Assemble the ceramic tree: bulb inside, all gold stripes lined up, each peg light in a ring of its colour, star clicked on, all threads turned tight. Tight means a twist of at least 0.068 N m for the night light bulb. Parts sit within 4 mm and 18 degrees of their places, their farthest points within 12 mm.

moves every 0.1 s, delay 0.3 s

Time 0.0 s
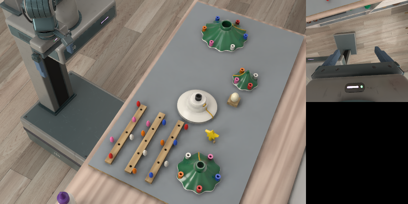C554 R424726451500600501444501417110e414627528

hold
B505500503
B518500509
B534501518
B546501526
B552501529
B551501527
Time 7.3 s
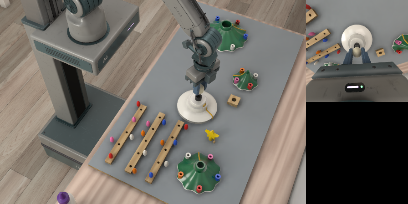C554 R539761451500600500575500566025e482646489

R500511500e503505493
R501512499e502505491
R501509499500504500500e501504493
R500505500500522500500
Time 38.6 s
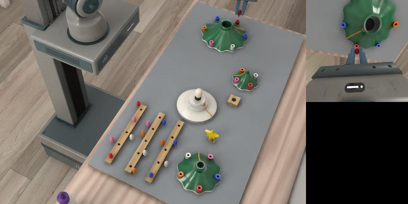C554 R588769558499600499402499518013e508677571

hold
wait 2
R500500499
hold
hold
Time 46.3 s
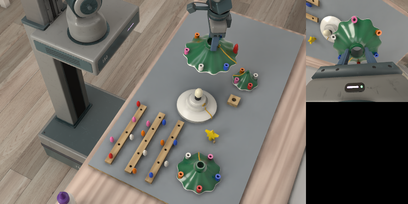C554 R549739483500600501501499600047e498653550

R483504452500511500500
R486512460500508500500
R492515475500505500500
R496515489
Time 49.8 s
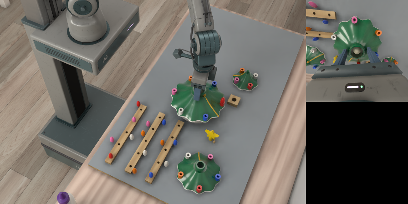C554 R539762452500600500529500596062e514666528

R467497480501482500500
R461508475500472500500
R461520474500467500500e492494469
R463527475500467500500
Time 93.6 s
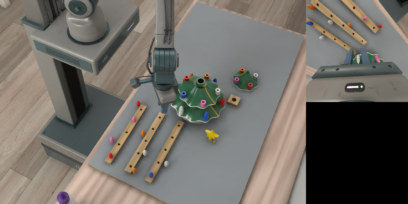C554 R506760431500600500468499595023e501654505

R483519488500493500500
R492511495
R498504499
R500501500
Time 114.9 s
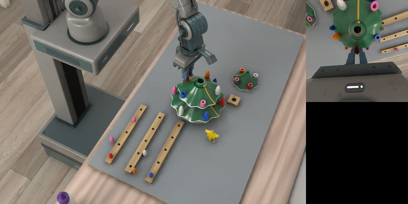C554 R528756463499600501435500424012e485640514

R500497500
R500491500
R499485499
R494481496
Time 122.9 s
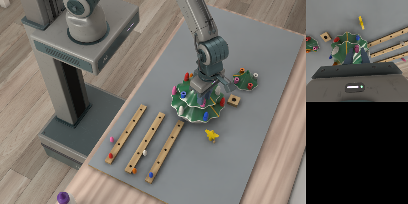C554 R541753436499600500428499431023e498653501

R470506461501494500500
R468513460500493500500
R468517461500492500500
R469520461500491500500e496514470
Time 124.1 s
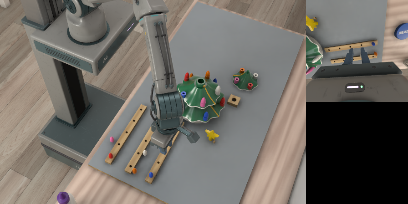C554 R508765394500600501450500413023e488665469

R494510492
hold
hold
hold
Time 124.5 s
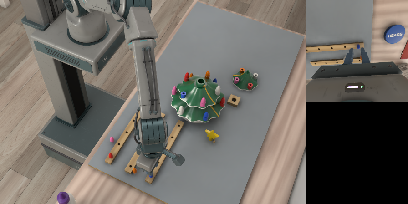C554 R499773383499600501455501411023e484674458

hold
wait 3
R499509501
R499518501
R499520500
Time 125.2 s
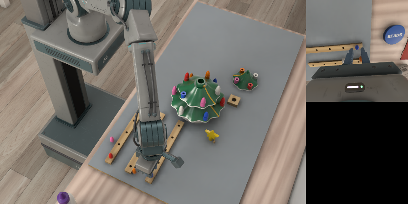C554 R498774382499600501455501411023e484674458

R500515500
R500508500
hold
hold
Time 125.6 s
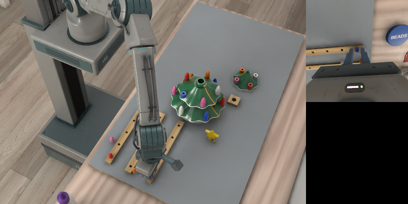C554 R498780382499600501455501411023e485677456

R500499501500500499486
hold
hold
hold
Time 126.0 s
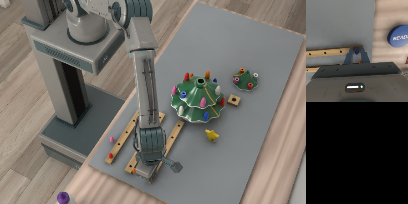C554 R498782382500600501455501411023e485678456

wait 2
R500494500
R501487501
R504479509500499500500
R508476520500498501500e507478521
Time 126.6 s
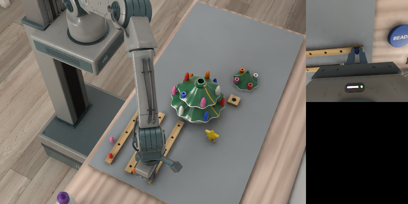C554 R498782382500600501455501411013e484678456

R513474531500497501500
R517476539500496500500
R518478543500495500500
R519479544500494500500
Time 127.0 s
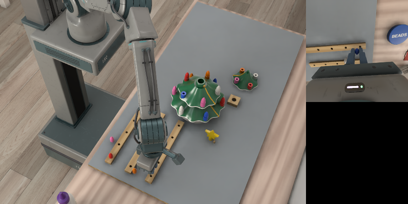C554 R500774386500600501456501410013e485671461

R519479544500493500500
R519478544501493500500
R519478544501492500500
R519479544501492500500e497480534
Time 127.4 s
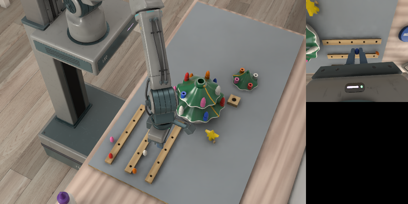C554 R508763407500600500464500407013e486655479

R519479544500493501500e496481533
R519479543500494501500e493482531
R517481541500495500500e492484528
R515484537501496500500
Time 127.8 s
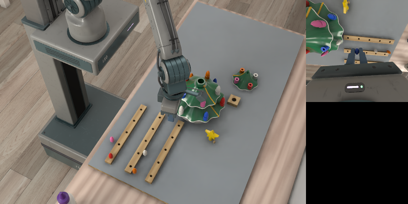C554 R515755423500600500474501404013e485648490

R512491527
R508498517500499500500
hold
R501500502
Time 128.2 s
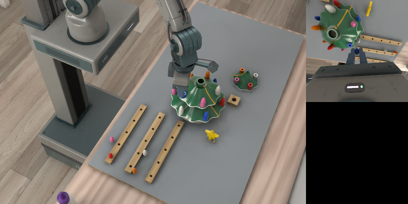C554 R523747441500600500481500402013e482641502

hold
hold
hold
R499508499
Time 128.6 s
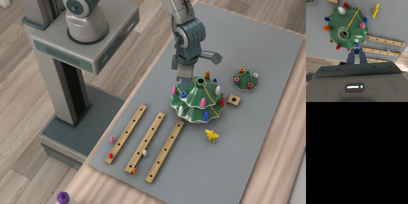C554 R525746445500600500482500402013e481640504

R499515499
R500518500501500500500
R500516500
R500513500
R501509500
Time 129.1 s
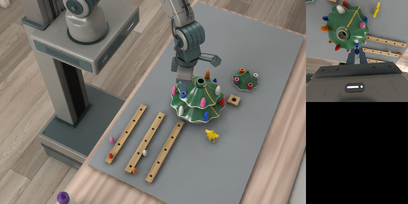C554 R525750445499600500482500402013e482641503

R500505500
hold
hold
hold
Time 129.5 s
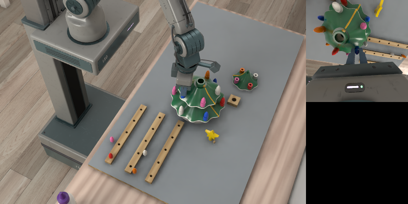C554 R525755445500600501482501402013e485643501

R500499500500500500510
hold
R500500500
hold
R500500500
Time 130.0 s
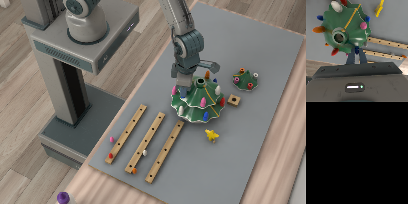C554 R525756445500600501482501402014e485643501

R500499500
R500493500
R500485500
R505479503500501500500
R515477507500502500500
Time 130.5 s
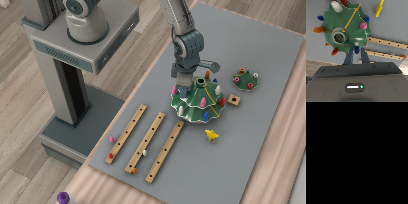C554 R525755445500600501482501402023e484642502

R528481513500507500540
R540487519500512500540
R547493523500518500540
R550498524500522500540
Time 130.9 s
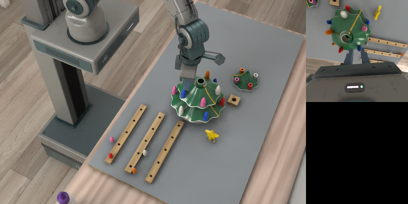C554 R529747447500600501479501402023e483641504

R549503525500526500539e530519518
R548508526500530500500
R546515527500531500500
R543521526500531500500
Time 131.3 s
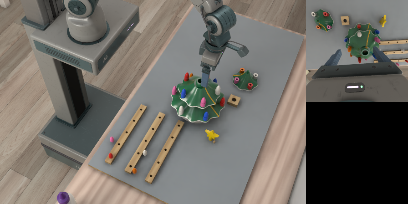C554 R552744458499600501448500415110e494647512

R541525526500529500500
R539528527500527500500
R537530526500523499500
R534531524499518499500
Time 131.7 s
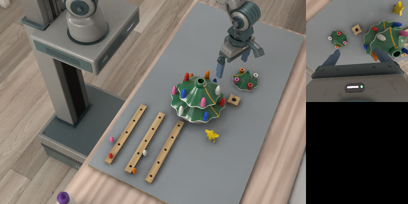C554 R571753470499600500416499446110e508658519

R527526519500512499500
R517520512500506500500
R507512505
R502505502500501499500
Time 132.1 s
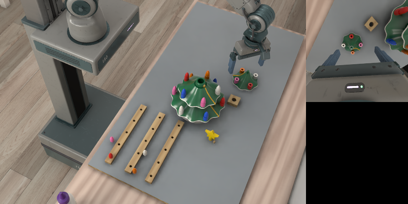C554 R584764480499600500405499470110e516669523

hold
hold
hold
hold
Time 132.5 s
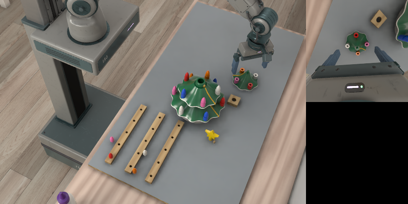C554 R587768482499600500403499474110e519674524

R500507499
R500515499
R500525499
R500529500
R499525500
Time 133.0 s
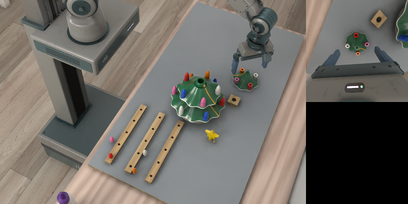C554 R587769482499600500403499474110e519675524

R500516500
R500507500
hold
hold
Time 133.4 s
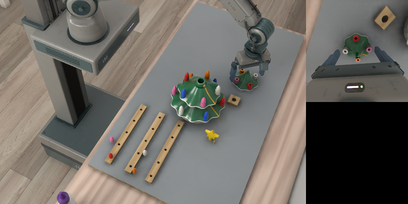C554 R587780482499600500403499474110e522680523

R500500500500500500475
hold
hold
hold
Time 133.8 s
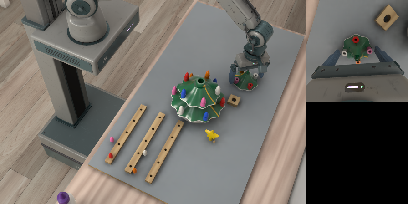C554 R587782482499600500403499474108e522681523

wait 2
R499491500e499497504
R498480499500498501500
R492466493500490500500
R483457486500481500500
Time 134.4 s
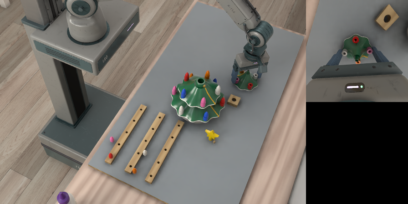C554 R587782482499600500403499474092e522681523

R476457481500469500500
R475462479500458500500
R476468480500451501500
R477472481500449501500
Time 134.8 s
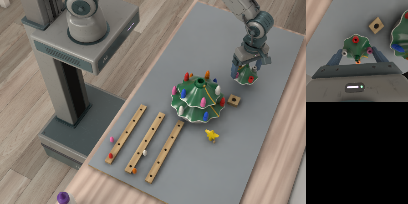C554 R582767478499600500411499455092e518672522

R478475484501448500500e478478483
R479478485501448500500
R479480485500448500500
R478482485500447500500
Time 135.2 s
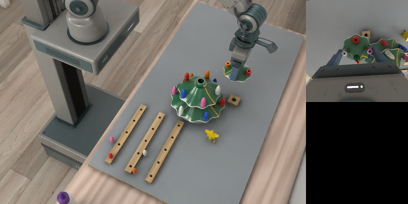C554 R572754469499600500464500407092e507659514

R476483486500447500500
R475485486500448500500
R472488485500448500500
R468490484500449500500
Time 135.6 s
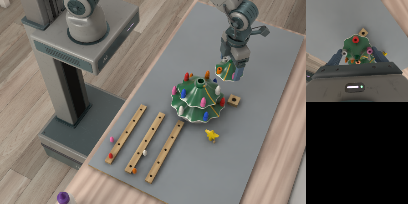C554 R563745463499600501541501409092e497650507

R463493483500452500500e474486491
R462497483500458500500
R471503488500472500500
R482507493500486500500
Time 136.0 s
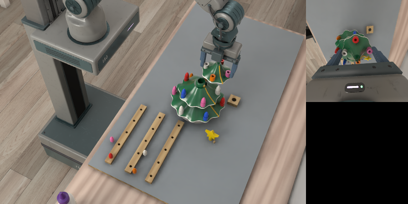C554 R550741456499600501593501462092e486644500

R493506497500494500500
hold
R500500500
hold
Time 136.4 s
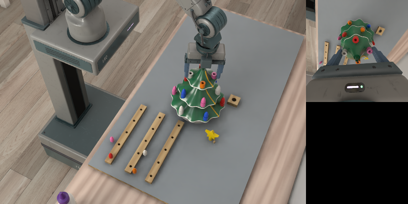C554 R539742452499600501600501498092e478640497

R500501500
R500507500
R500513501
R500514501500501500500
R500510500
R500505500
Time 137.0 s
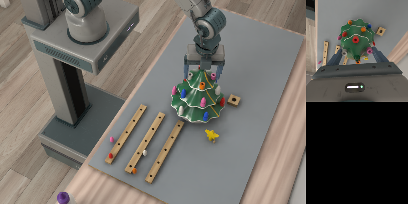C554 R539744452499600501600501498092e479641497

hold
hold
R500501500500500500515
hold
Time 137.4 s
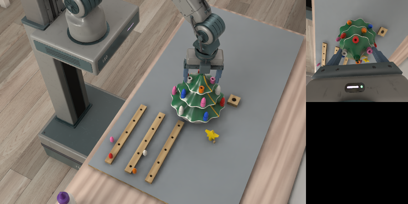C554 R539748452499600501600501497092e480642496

hold
hold
hold
R500499500
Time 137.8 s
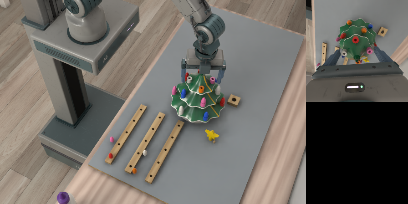C554 R539748452499600501600501497107e480642496

R500494500
R500487500
R496479498
R491471495
R481474490500502500460
R470487484500504500460
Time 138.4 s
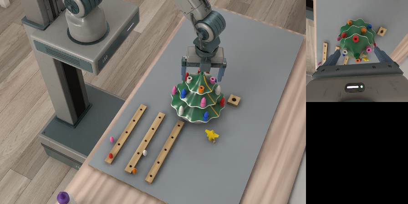C554 R538743452499600501600501497107e478640497

R461501480500507500460
R457510477500509500460
R456516477500510500460
R456519478500511501460
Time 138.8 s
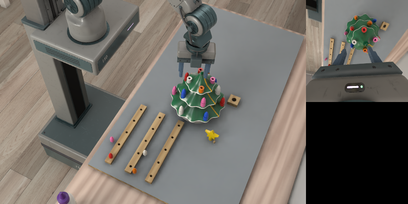C554 R529736447500600501600500493067e472637498

R456521478500512501500
R457521479500512500470
R457521479500512500500
R456521479500513500500
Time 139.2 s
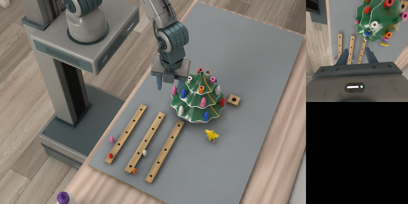C554 R510744437499600501597501477038e467636495

R456522479500512500500e497506485
R457522479500511500500
R458522479500510501500
R457523479500509501500
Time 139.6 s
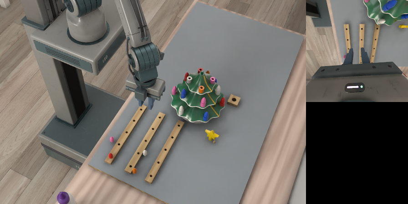C554 R491753428500600501591501459023e463637489

R461526481499507500500
R467530484499505500500
R477528489500503500500
R489522494
